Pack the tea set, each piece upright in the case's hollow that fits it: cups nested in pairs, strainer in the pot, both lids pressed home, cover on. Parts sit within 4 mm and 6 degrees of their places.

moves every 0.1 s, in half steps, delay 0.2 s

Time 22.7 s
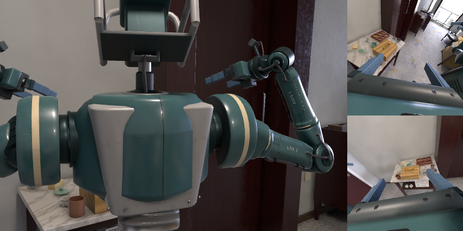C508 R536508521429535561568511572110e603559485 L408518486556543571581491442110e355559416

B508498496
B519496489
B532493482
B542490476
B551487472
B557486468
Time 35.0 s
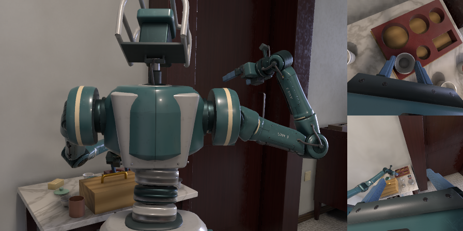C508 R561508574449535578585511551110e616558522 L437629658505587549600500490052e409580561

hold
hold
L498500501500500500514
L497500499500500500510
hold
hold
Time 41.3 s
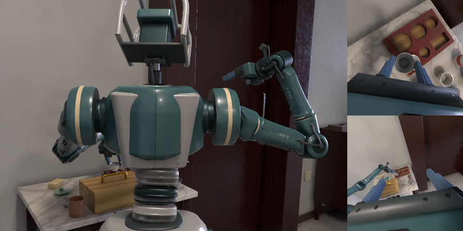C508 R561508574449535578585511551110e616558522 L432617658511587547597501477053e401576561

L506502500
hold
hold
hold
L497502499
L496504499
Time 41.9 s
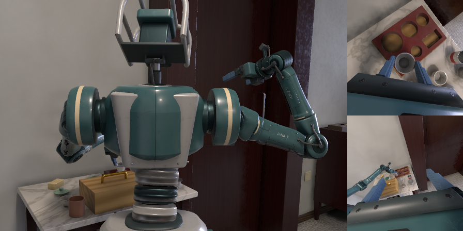C508 R561508574449535578585511551110e616558522 L438618658513587547596500474053e404576562

L498508501
L500510500
L500510500
L500510500
L500510500
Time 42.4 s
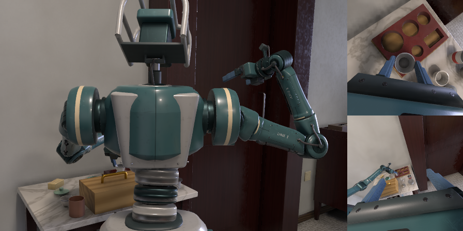C508 R561508574449535578585511551110e616558522 L437620658513587547596500474053e404576562

L500510500
L500510500
L500510500
L500510500
L500510500
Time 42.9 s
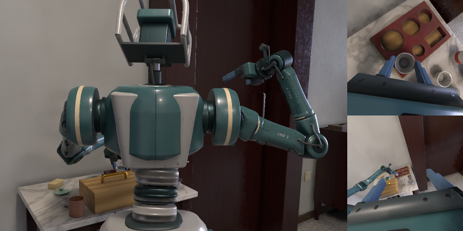C508 R561508574449535578585511551110e616558522 L437623658513588547596500474053e405577561

L500510500
L500510500
L500510500
L500508500
L500508500
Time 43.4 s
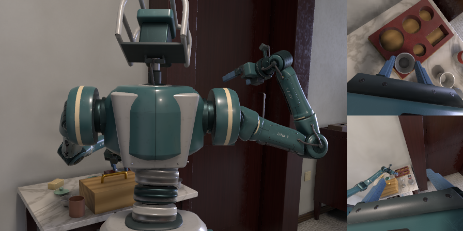C508 R561508574449535578585511551110e616558522 L437626658513587547596500474053e405578561

L499510498
L500500500
hold
hold
hold
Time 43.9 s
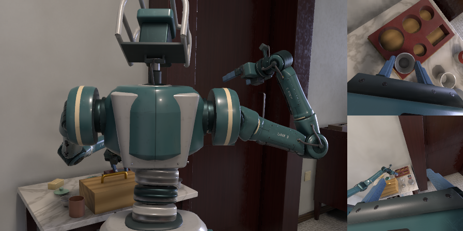C508 R561508574449535578585511551110e616558522 L437626658513587547596500474053e405578561

hold
hold
L499500498500500500514
L499500498500500500509
hold
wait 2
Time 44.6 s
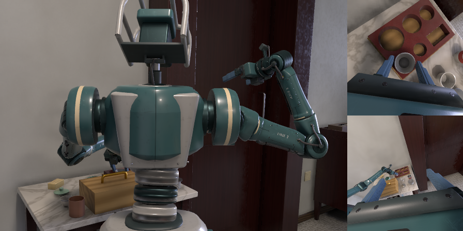C508 R561508574449535578585511551110e616558522 L437626658513587547596500474062e405578561

hold
L500480500
L500462500
L501450502
L501452502
L500468500
hold
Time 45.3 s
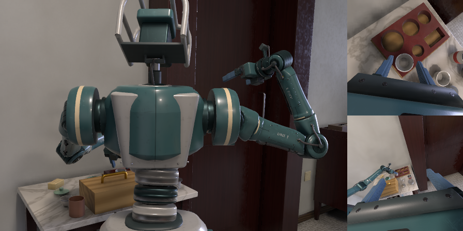C508 R561508574449535578585511551110e616558522 L437620658513587547596500474062e404576561

hold
hold
B501499501
B502496503
B505491507
B508486511
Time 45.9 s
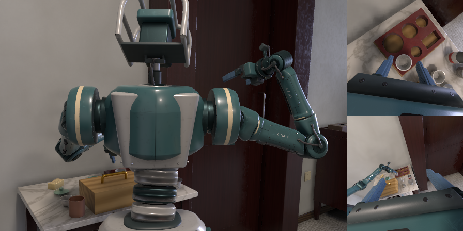C508 R561508575448535578585511551110e616558522 L437615658513587547597500474062e403575562

B510481515
B512477517
B514473520
B517470523
B518468525
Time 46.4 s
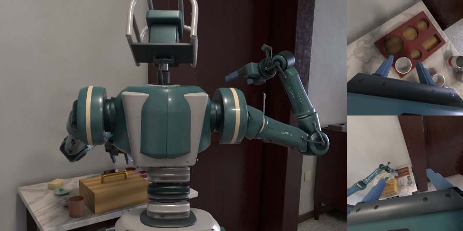C508 R565508583445535576583511555110e622558532 L437616660511587547598500478062e408575563

B519466527
B520465528
B521463529
B521463529
B521463529
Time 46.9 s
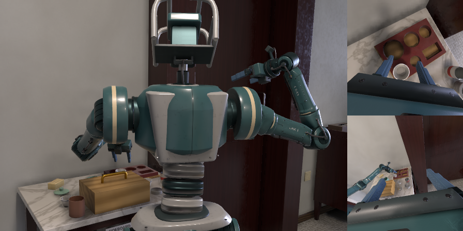C508 R573508601438535570577511563110e634558557 L438615666506587548599500487062e418575567

B520465527
B519466526
B518469525
B516471523
B514475520
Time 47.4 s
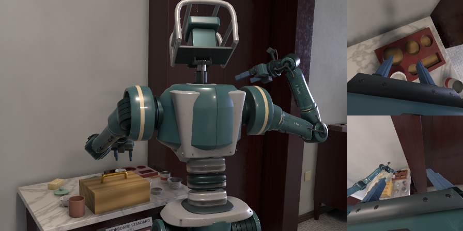C508 R579508623431535563570511570110e645558585 L439616673501587549600500498062e429575572

B512478517
B510482513
B507487510
B504492507
hold
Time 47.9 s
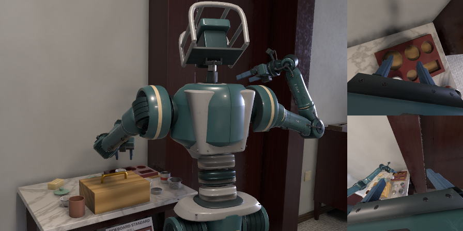C508 R582508637427535558565511575110e651558604 L438616678498587548600500505062e436575576

hold
hold
hold
hold
L479502488500492500529
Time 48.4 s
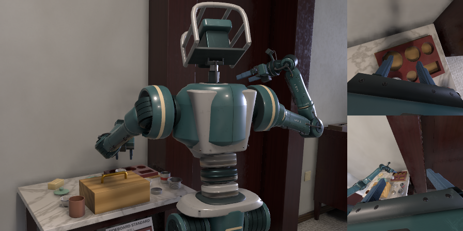C508 R582508639426535557564511576110e651558607 L438616678497587548600500506062e437575577

L453506474500482500500
L432510462500472500500
L422510458500464500500
L421510456500462500500
L423510457500462500500
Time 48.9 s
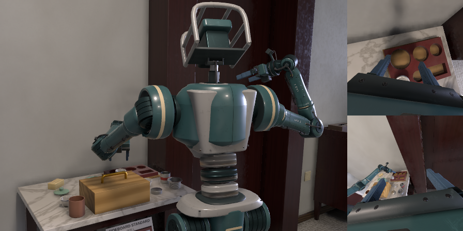C508 R582508639426535557564511576110e651558607 L429617673491587548598500518080e433576572

L426510458500462500500
L427510460500462500500
L427510460498462501500
L429510461498462501500
L431508461501460502500e482490485
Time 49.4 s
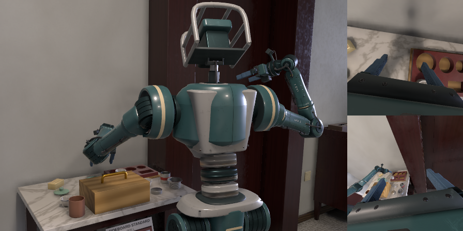C508 R582508639426535557564511576110e651558607 L411619663477587543587499549091e428577564

L430508459501462502500e480486486
L430508457500462500500e479480488
L430510459500462500500e483482493
L428510457498462501500e486484496
L425510454498462501500e487480498
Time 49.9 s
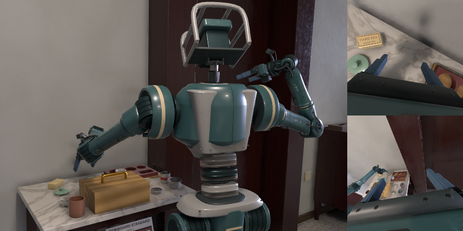C508 R582508639426535557564511576110e651558607 L390622651462587530562500579091e423574560

L422510453500462500500e489480500
L425514454500464500500e491480503
L437514460500474500500e491482505
L454512472501484502500e493488505
L476506485501492502500
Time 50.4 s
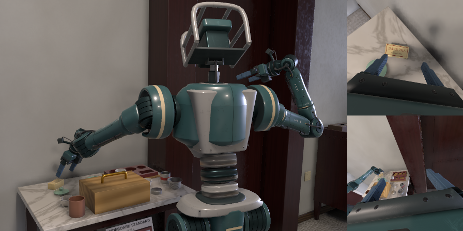C508 R582508639426535557564511576110e651558607 L370625639454588515531500595091e420569560

hold
hold
hold
L495518504497504499500
L491534505497508499500
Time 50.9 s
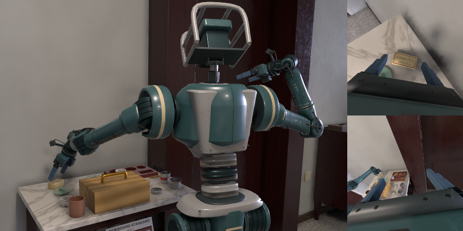C508 R582508639426535557564511576110e651558607 L363626635453587512523500597091e419567560

L494534506
L497526503500504500500
L498514501
hold
hold
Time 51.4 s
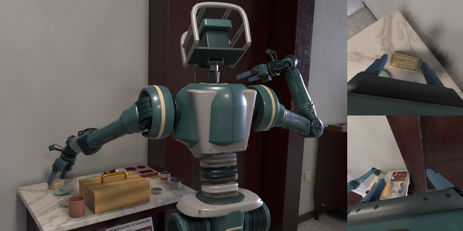C508 R582508640426535557564511576110e651558607 L362632636454588512527501596091e422568564

L500500500500500500472
hold
L500502500
hold
hold
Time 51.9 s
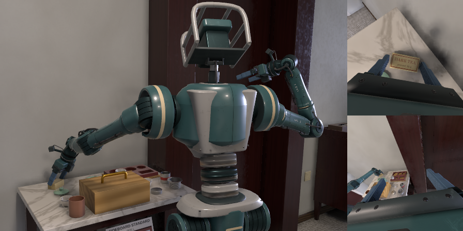C508 R582508639426535557564511576110e651558607 L362634635454588512527501596077e422569564

hold
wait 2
L508480504
L520460510500502500500
L545452520500508500500
L572456530500512500500
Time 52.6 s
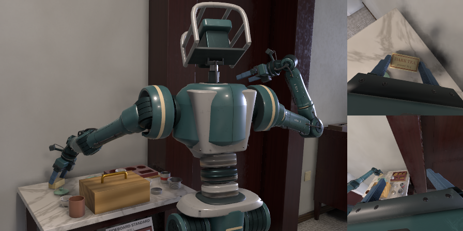C508 R582508640426535557564511576110e651558607 L363632636454588513527501596074e422568563

L589464537500516500500
L596472538500516500500
L599480541500518500500
L600482543500520500500
L600482543500520500500
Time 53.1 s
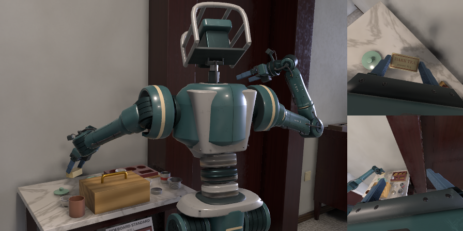C508 R582508639426535557564511576110e651558607 L384621645455587519540500592074e420569560

L600484543499520498500
L599484541499520498500
L599484541500520500500
L599482541500520500500
L600482543500520500500
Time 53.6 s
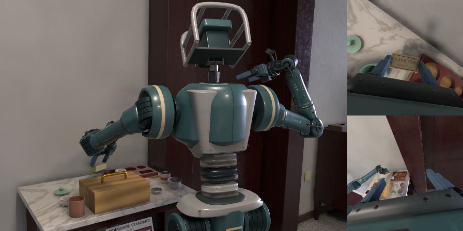C508 R582508639426535557564511576110e651558607 L411617656460588526556501583074e424570566

L600484543500520500500
L599484541502520499500e530488543
L599488540502520499500e534488543
L599492541500518500500e545492544
L601502541500518500500e552494545
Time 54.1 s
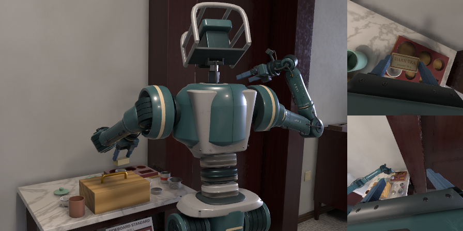C508 R582508640426535557564511576110e651558607 L438612668465587534570501571074e433569577

L597512540500518500500e549486544
L584534534500516500500e549492536
L567550527500512500500
L539554514e534510512
L515546505e514502504
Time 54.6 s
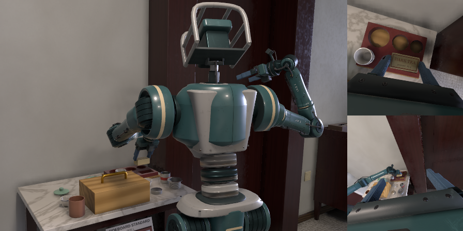C508 R582508639426535557564511576110e651558607 L463617678470588538581501559074e446567589

L503526501e503498501
hold
hold
hold
hold
hold
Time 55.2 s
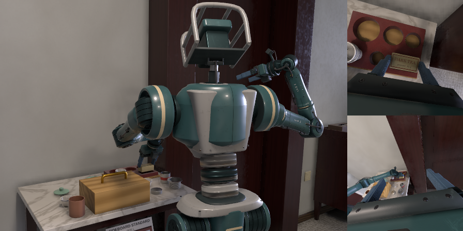C508 R582508639426535557564511576110e651558607 L467625680471588539582501558074e451568591

L499500498
L502502493500502500500
L504506492
L501508496
L500510500
L500512500
L502512499
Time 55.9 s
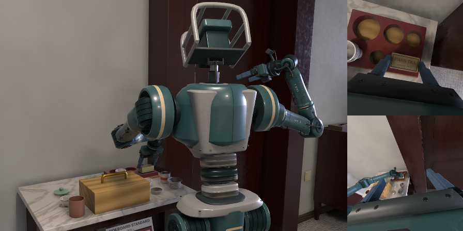C508 R582508639426535557564511576110e651558607 L467626679472588539582501557074e450569590

L502510499
L500510500
L500512500
L500510500
L500508500
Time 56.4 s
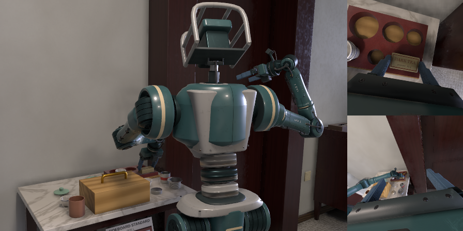C508 R582508639426535557564511576110e651558607 L467629679472588539582501557074e451570590

L500508500
L502508499
L500500500
hold
hold
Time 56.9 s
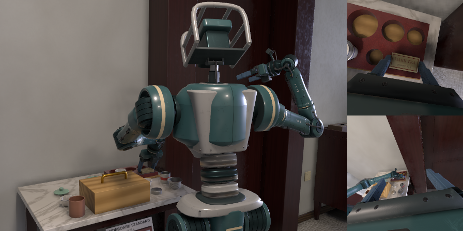C508 R582508639426535557564511576110e651558607 L467631679471587539582501557074e452570590

hold
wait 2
L500500500500500500514
L500500500500500500509
hold
hold
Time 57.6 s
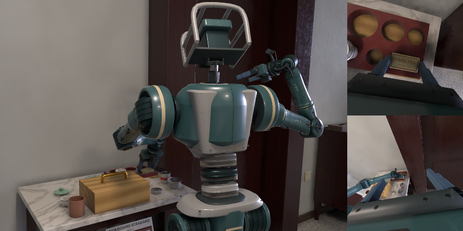C508 R582508639426535557564511576110e651558607 L467631679472588539582501557076e452570590

hold
hold
L499478496
L493454487500496500494
L481442464500488500500
L471442440499482498500
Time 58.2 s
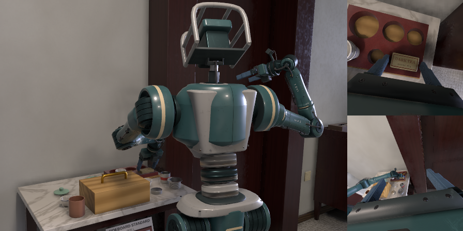C508 R582508640426535557564511576110e651558607 L467629678472588539582501557083e451570589

L458450423499478498500
L452460413500474500500
L452472406498472501500
L452478405497472499500
L451482403497472499500e444490443
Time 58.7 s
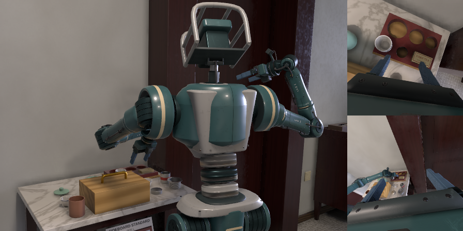C508 R582508639426535557564511576110e651558607 L457614660465587534570500572077e435568581

L450482401497470499500e444480443
L451482403497468499500e444470443
L451484403498468501500e448468442
L451484403500468500500e454476436
L450484401499468498500
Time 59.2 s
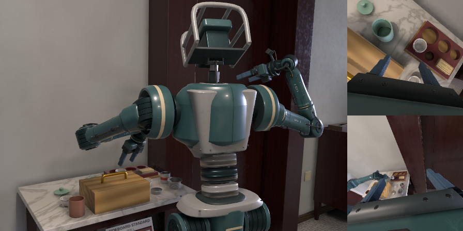C508 R582508639426535557564511576110e651559607 L444609634459588523548500588077e420564565

L452484400497468499500
L453484402497468499500
L453484402497468499500
L450482401497468499500
L452484400499468498500
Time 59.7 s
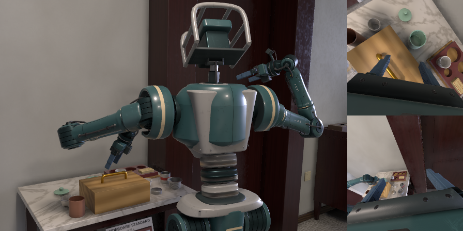C508 R582508639426535557564511576110e651558607 L433605610455589512524499597077e410559546

L453486402500470500500
L453490402498472501500
L454496404497472499500
L456512405499474498500
L458530411500476500500
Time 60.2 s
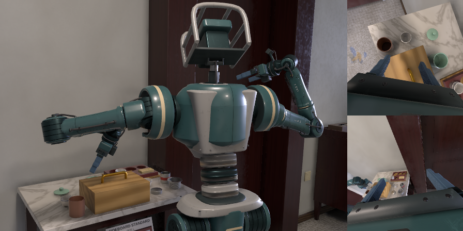C508 R582508639426535557564511576110e651558607 L419601581454589498494500600077e405549521

L466552427500478500500
L476568449500482500500
L488564472
L497548491
L499526498
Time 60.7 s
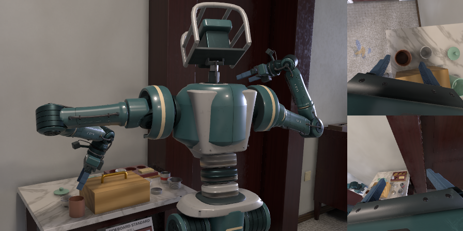C508 R582508639426535557564511576110e651558607 L410613562456589489475500597077e408537503

hold
hold
hold
L493520498
L487540498
L489544500497500499500
